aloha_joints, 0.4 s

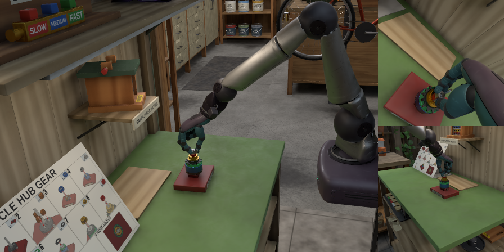R joints -32 23 -33 110 52 19 -47, 559 65 122, 0 2 -100, 99 13 0, 8, tips 8 35 123, 19 54 123, 5 62 125, -10 42 57, -22 42 51. Torso joints 672. Base. Camera 157 1264 770, 29 -87 -40, -95 -29 -7
[-0.552, 0.410, -0.576, 1.918, 0.900, 0.331, -0.816, 0.09, 0.008, 0.035, 0.123, 0.019, 0.054, 0.123, 0.005, 0.062, 0.125, -0.010, 0.042, 0.057, -0.022, 0.042, 0.051, 0.672, 0.000, 0.000, 0.000]

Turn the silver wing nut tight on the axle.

[-0.556, 0.413, -0.593, 1.913, 0.886, 0.331, -0.807, 0.25, 0.009, 0.024, 0.124, 0.019, 0.064, 0.125, 0.004, 0.071, 0.125, -0.010, 0.041, 0.058, -0.021, 0.040, 0.053, 0.672, 0.000, 0.000, 0.000]
